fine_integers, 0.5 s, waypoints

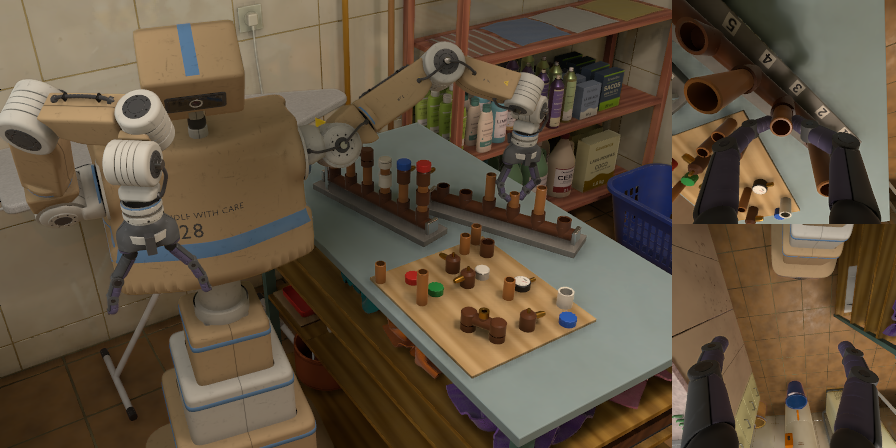R 383 -143 1116, 0 0 -100, 0 100 0, 126, tips 0 -74 146, 0 74 147. L 23 753 898, -1 -4 -100, 17 99 -4, 16, tips 0 14 143, 0 -19 145. Base. Camera 1363 -180 1826, -80 28 -53, 35 94 -4
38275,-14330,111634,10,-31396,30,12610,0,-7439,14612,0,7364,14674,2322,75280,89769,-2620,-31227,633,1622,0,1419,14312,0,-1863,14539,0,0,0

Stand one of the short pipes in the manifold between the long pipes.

38285,-14358,111610,12,-31392,47,12610,0,-7437,14613,0,7360,14675,2364,75248,89766,-2618,-31235,614,4223,0,3211,14480,0,-3409,14605,1,-4,-3
